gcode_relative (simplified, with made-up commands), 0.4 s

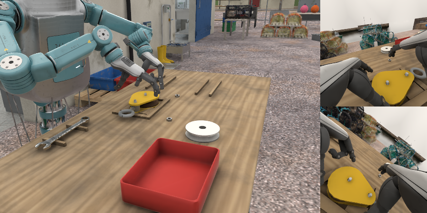R 532 -119 929, 0 12 -99, 100 -2 0, 96, tips 14 -36 107, 21 129 107, 4 129 109. L 533 -10 928, -2 -55 -84, -100 2 0, 65, tips 15 8 124, 15 -101 125, 6 -44 74. Base. Camera 973 -935 1243, -37 85 -37, 92 39 -2

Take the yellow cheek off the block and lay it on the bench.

T1 G91 G1 X0.3 Y0.9 Z-6.9
T1 M100 (thumb) 0.8 12.3 9.0
T1 M100 (index) 0.0 -13.3 11.0
T1 M100 (middle) -0.1 -11.6 10.5
T2 G91 G1 X0.4 Y-2.1 Z-8.2 A0.0 B0.0 C0.0 S65.3
